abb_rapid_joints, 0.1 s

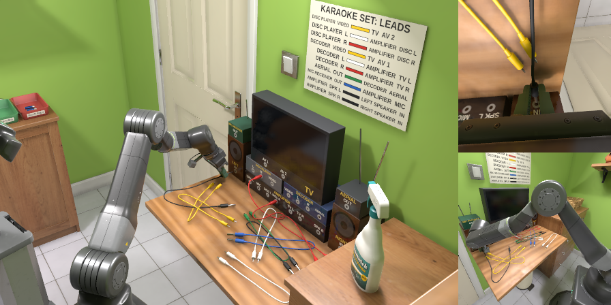R joints -24 57 60 -23 45 52, 771 181 839, 43 -11 -90, 25 97 0, 13. Torso joints 365. Base. Camera -393 -850 1822, 66 57 -49, 65 -76 -1
MoveAbsJ [-23.8,56.7,59.6,-22.9,44.7,52.1], vmax, fine, tool0;
g_MoveTo 12.6;
Set_torso [364.8];
Set_base [0.0,0.0,0.0];

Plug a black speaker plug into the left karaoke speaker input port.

MoveAbsJ [-23.3,57.5,57.9,-22.4,45.4,51.1], vmax, fine, tool0;
g_MoveTo 0.0;
